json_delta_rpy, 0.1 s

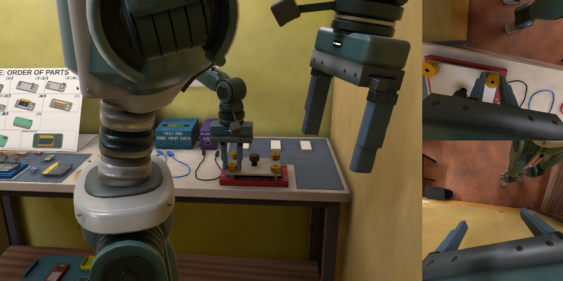R 224 -331 337, -17 2 -98, -1 100 2, 110. L 254 288 55, 0 0 -100, -94 35 0, 27. Base. Camera 1 -751 500, 18 93 -33, 98 -20 -3

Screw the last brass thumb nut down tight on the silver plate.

{"left": {"rotation": {"roll": 0.1, "pitch": 0.2, "yaw": -12.9}, "grip": 0.21}}
